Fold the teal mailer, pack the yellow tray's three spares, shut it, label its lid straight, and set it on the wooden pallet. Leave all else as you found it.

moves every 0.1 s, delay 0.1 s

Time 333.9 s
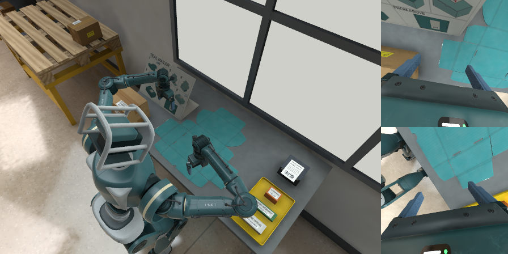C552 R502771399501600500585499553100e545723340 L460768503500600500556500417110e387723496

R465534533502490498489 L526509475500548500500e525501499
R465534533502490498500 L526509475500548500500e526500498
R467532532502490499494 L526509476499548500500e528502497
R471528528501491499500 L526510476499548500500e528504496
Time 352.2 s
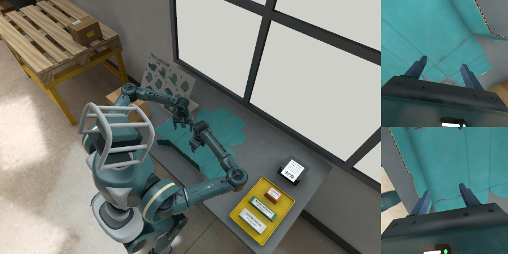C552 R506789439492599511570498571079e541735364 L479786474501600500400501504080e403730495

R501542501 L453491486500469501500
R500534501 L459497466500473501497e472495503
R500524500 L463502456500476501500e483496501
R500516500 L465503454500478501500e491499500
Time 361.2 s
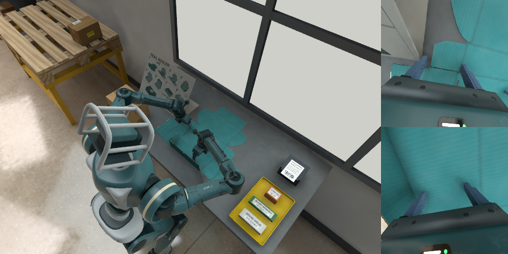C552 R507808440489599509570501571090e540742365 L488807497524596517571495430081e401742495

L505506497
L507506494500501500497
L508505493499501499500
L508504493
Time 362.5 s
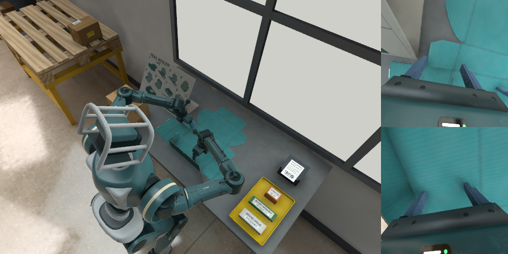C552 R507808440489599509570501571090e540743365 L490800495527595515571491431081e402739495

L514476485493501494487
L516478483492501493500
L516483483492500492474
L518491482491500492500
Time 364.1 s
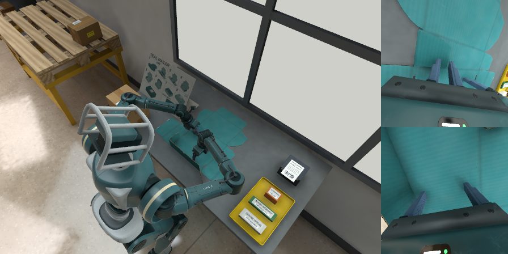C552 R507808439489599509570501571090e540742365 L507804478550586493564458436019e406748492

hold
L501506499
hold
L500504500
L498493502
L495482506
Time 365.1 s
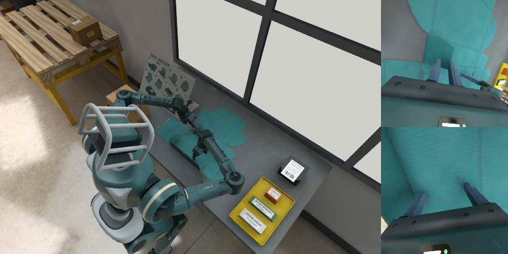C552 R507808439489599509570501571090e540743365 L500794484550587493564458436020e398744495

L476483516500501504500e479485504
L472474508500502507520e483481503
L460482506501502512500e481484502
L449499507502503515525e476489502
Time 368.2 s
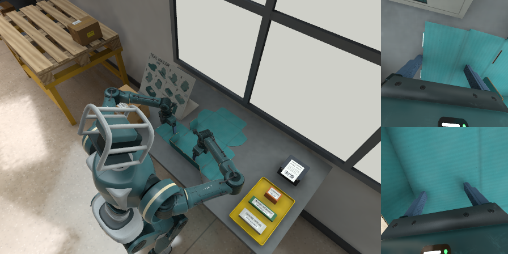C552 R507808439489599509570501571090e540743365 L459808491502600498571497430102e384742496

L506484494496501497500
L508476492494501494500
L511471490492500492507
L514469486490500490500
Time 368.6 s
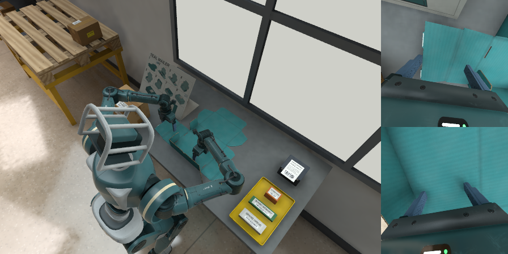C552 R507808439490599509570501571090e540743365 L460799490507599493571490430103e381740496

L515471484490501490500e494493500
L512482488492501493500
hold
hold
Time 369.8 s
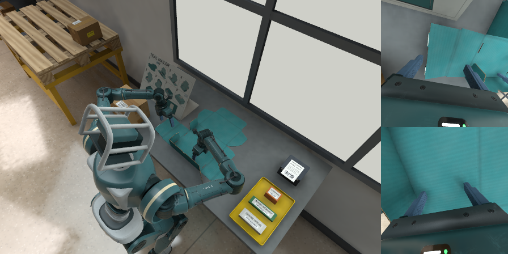C552 R507803439490599509570500571090e541741364 L458792493516598484568478430100e374738495

R506447485499500498494 L515465481507530502490e529483504
R515462468497500497500e503484491 L521481476510540503500e538487503
R521479452495500495491e510486460 L524494473511545503497e543491500
R522491442495501495500e509486450 L527500470510547502500
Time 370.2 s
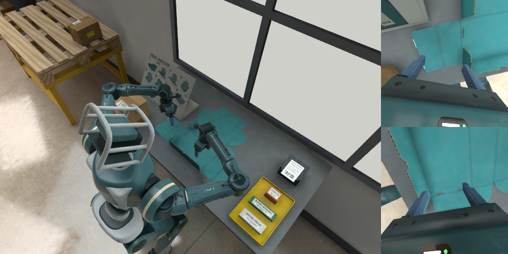C552 R512786427495600505570500571081e544732354 L466782483505600492522491403087e388732496

R516493440495501495497 L531501468508547500500
R494497446496500497500 L536502465504544497500
R472500452 L540504461500542494503
R459502459498500499500 L540510461497538493500e537507490
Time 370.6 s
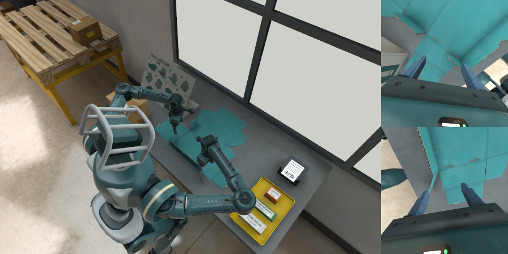C552 R511784404500600502570499571078e545729336 L481783468505600496457498410088e407733494

R457503464498500500497 L536519465497533493500e533510489
R461504471 L524533477498521495500
R468503477 L511544490498509497500
R481502487 L502544498499502499500
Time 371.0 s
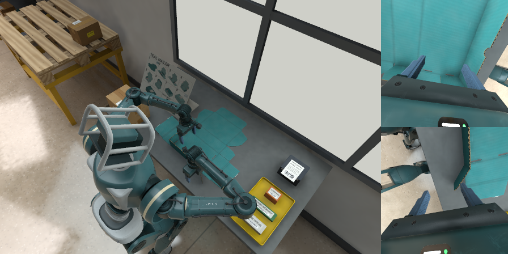C552 R495785391501600500570499571075e545729335 L492795457509599490429500429090e417740490

R493501495 L500537500
L500525500
L499516500
L500509500
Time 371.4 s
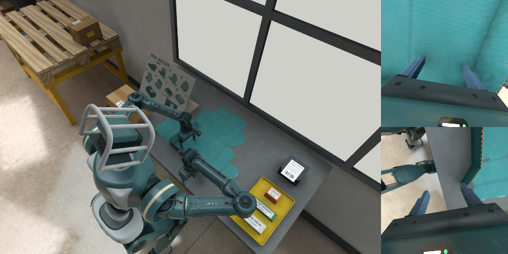C552 R493785390500600500570500571075e545729335 L492807457509599490429500429090e416746490

L500508500
L500509500
L500512500
L500513500
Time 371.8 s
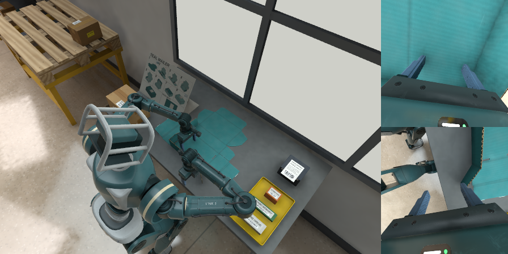C552 R493785389500600500570500571075e545729335 L492808457510599491429501429089e416747489

hold
hold
R500518500
R500536499500501500500e502516499
R502540498
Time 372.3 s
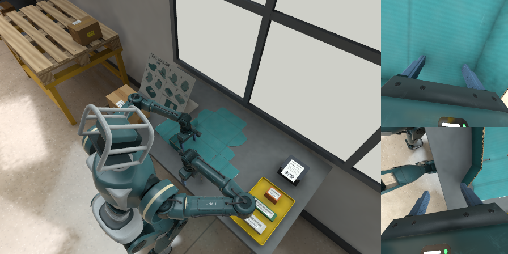C552 R493790389500600500571500571075e546733336 L492808457510599491429501429089e417747489

R506534499
R516524499
R526513500
R533505506
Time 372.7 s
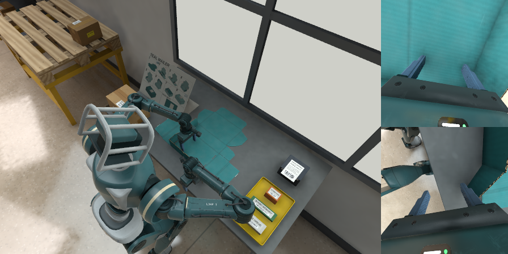C552 R497803388500600500571500570075e545738330 L492808457510599491429501429089e417746489

R536501515
R532500526
R525500534
R513500540e503497533
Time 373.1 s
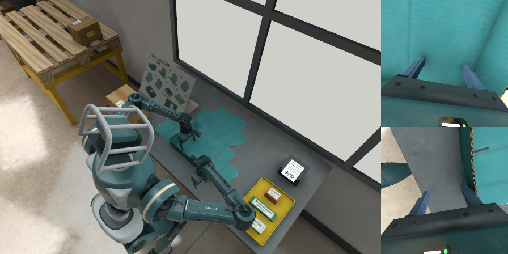C552 R510803396500600500571500570075e545738331 L492808457510599491429501429089e417746489

R502500541e501498540
R490500538e499499541
R481500533500500500485
R479500527
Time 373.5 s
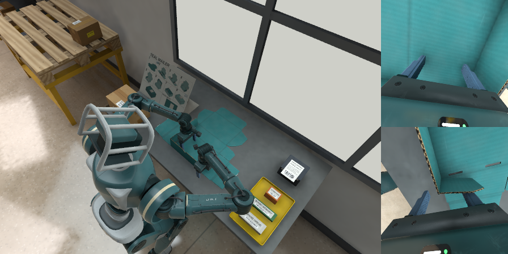C552 R509803412500600500571500570073e545737349 L492808457510599491429501429089e417747489

R481501521501500500476
R486501517
R491501514500500500479
R494501506
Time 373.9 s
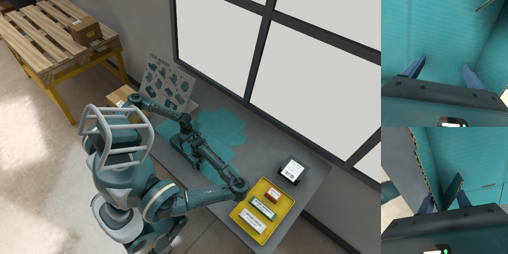C552 R502803420500600500571500570041e543738359 L492808457510599491429501429089e417747489

R494501499500499501480
R495501495
R495501495500500501490
R497501496500500500492
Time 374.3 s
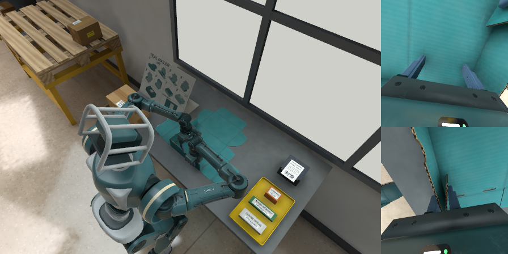C552 R499803420500600500571500571013e543739359 L492808457510599491429501429089e417747489

R498501497500500500493
R497501497499500501494
R497501497498499502495
R498501497498499502495
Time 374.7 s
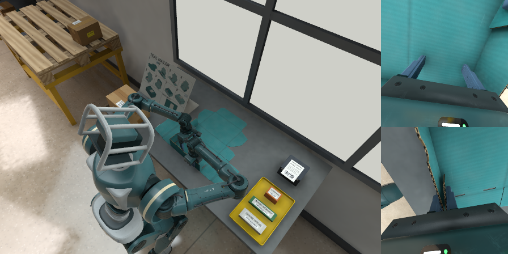C552 R499803420501600502571498570010e543739359 L492808457510599491429500430089e417746489

R498501497498499502495
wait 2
R499501498498499502510
R500501499498499502524
R503501502
R507501505499500501528
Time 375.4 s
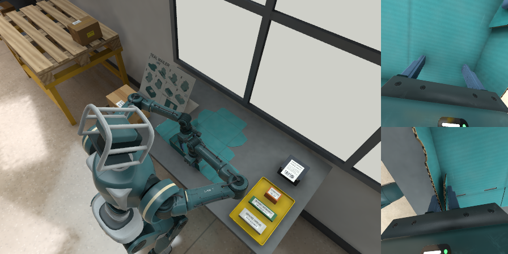C552 R499803419501600501571499570025e543739359 L492808457510599491429501430089e417747489

R510501504
R513501499500500500524
R518501492
R521501485500500500519e505494477
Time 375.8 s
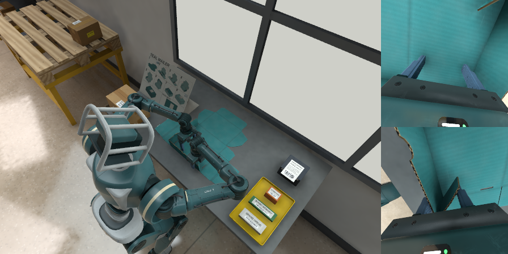C552 R503803420500600501571499570061e544739355 L492808457510599491429500430089e417747489

R521501478e505494471
R521498474499502500507
R532488477500516501500
R544477485501533501500
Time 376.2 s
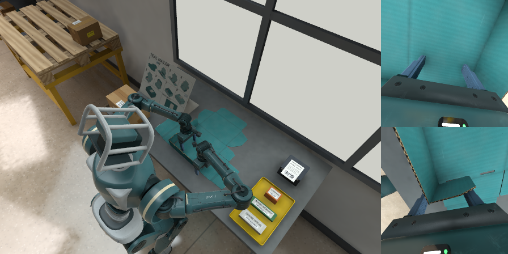C552 R512802410500600500574500568078e546736340 L492808457510599491429500430089e417747489

R547475498502545500500
R543480511504551500500
R535489525507553499500e500494507
R529498536510552498503
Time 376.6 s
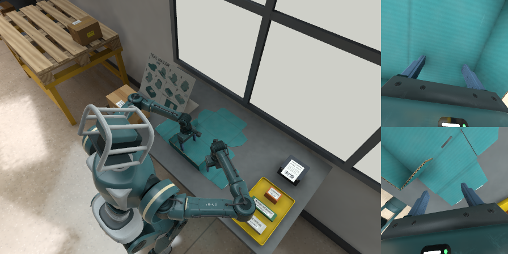C552 R531792411502600505600498506078e546733335 L492808457510599491429500430089e417747489

R527507544512550498500
R528515546514545498500
R524518538514534498500
R518517527512522499500
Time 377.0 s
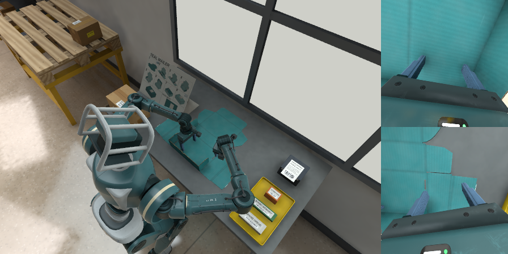C552 R542796428513598517580500440081e545737345 L492808457510599491429500430089e417747489

R512513517508511500500
R507509511
R503505506
hold
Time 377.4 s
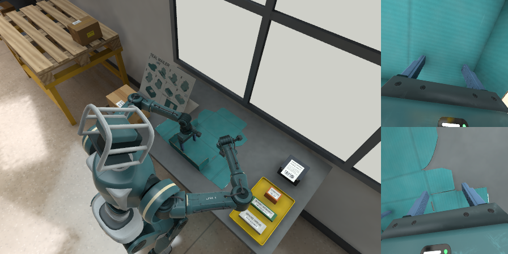C552 R547800435517596524570506429081e545740347 L492808457510599491429500430089e417747489

hold
hold
R499511501500501500500e500499501
R498519502e499505505
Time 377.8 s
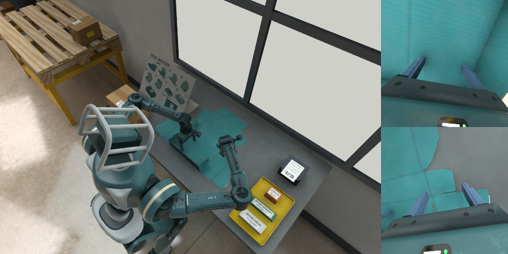C552 R546802435517595524570506429081e545739347 L492808457510599491429501430089e417747489

R499519502e499507504
R500515502
R499511502
R499508503
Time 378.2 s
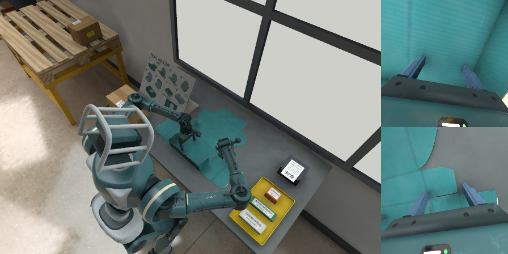C552 R546808435517595524570506429081e545742348 L492808457510599491429500430089e417747489

R497505504
R495504506
R494503507500500501497
R495502507500500501497
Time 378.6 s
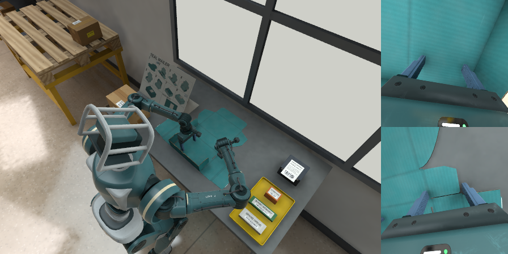C552 R544808437518595524570505428080e544742350 L492808457510599491429501430089e417747489

hold
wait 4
R497501504
R497499505
R496493505502499502500
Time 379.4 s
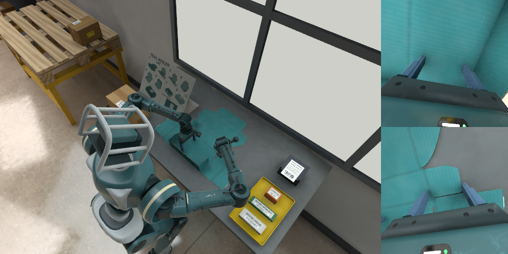C552 R544808437518596523569504428081e544742351 L492808457510599491429500430089e417747489

R496486506503499503500
R494481507504499504500
R492478509506500505500
R489476512507500506500
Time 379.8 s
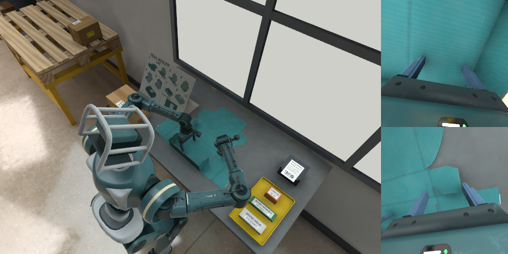C552 R543801438515595527569509428081e545740349 L492808457510599491429501429089e417747489

R486476514506499507487
R484479516507499508500
R484483516508499508475e500497501
R484491517508499509500e500500500
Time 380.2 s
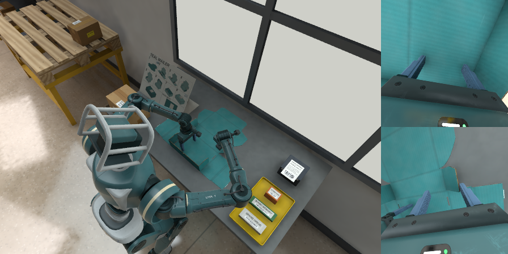C552 R538790443508593535568521430062e545737349 L492808457510599491429501429089e417747489

R484497518508499509480e499505504
R484503517507500508500e499508504
R486507517507500508483e499510503
R488513514506500507500e499511502
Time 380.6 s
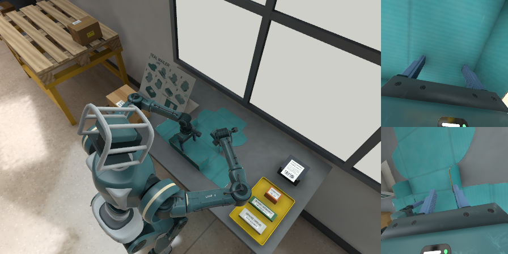C552 R531789450498589545565535433032e544740351 L492808457510599491429501429089e417747489

R491518512506500506488
R495525508
R497528506
R496528506
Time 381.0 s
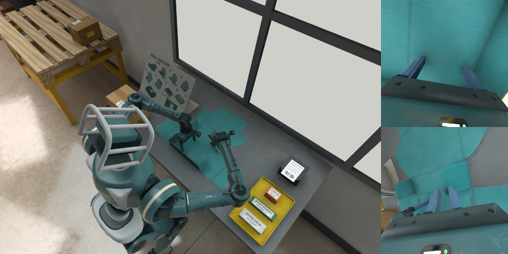C552 R528798454493587549563542435020e544745352 L492808457510599491429501429089e417746489

R495525506
R496519505
R498514503
hold
